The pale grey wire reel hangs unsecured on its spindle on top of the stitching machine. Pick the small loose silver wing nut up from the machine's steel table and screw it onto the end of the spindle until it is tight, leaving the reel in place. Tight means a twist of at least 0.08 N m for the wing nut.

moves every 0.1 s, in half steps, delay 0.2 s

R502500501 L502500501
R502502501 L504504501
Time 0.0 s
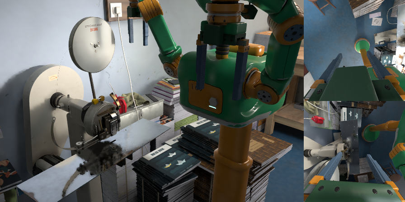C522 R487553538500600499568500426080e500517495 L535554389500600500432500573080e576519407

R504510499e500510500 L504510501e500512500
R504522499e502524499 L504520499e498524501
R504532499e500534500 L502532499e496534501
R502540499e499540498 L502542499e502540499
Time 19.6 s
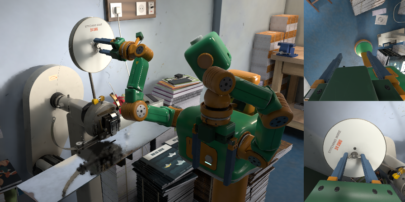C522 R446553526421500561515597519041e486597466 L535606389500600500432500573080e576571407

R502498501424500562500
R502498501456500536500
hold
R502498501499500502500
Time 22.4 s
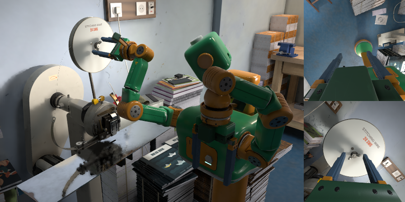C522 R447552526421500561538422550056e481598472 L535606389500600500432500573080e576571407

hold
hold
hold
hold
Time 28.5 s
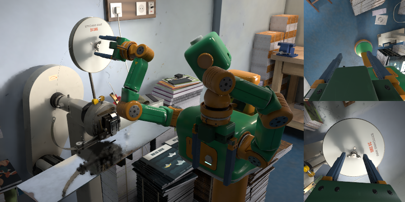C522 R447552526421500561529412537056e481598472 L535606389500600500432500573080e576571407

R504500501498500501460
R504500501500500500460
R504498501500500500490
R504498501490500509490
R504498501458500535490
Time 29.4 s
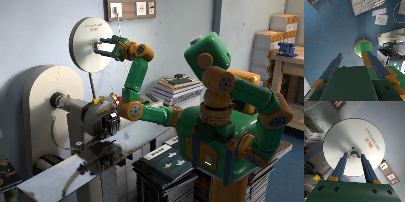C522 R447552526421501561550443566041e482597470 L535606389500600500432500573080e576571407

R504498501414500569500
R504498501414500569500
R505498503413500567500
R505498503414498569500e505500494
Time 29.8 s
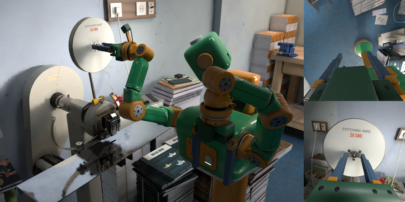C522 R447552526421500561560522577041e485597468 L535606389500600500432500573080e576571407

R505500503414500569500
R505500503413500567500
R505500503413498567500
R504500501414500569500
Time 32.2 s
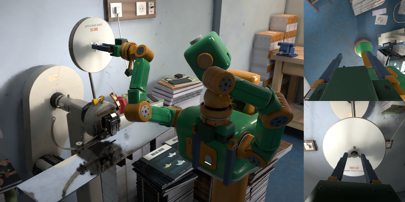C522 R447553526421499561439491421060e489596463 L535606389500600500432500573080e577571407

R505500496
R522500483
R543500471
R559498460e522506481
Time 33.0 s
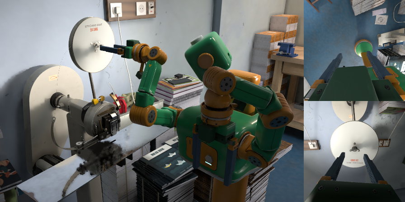C522 R459553516421499561439490421060e493598459 L535606388500600500432500573080e576571407

hold
R502500501
hold
hold
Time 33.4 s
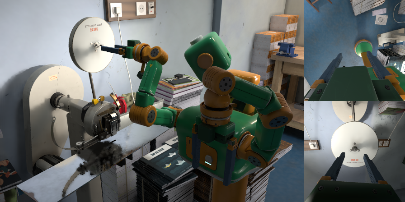C522 R459553517421500561439490421060e493597459 L535606389500600500432500573080e576571407

hold
hold
hold
hold
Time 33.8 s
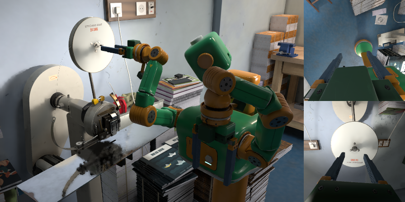C522 R459553517421500561439490421060e493597459 L535606388500600500432500573080e576571407

hold
hold
hold
hold
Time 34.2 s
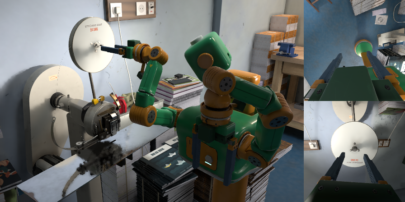C522 R459553517421500561439490421060e493597459 L535606389500600500432500573080e576571407

done
